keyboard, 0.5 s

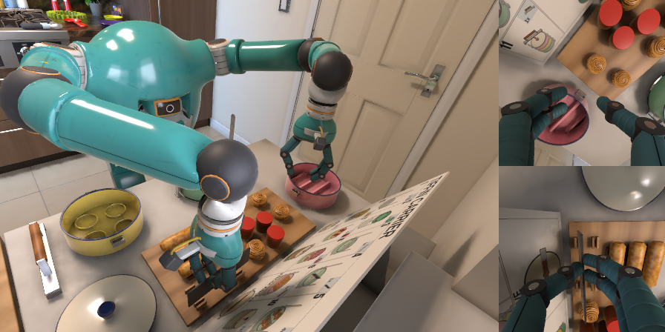R -16 412 252, -5 100 4, -70 -7 71, 0, tips 0 -6 145, 12 7 146, -12 7 146. L 172 353 504, 1 100 -1, -99 1 15, 37, tips 0 28 145, 12 -27 147, -12 -26 147. Camera 1283, 7 57 82, 99 -12 0

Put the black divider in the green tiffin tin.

R> a6 r46 w51 q18
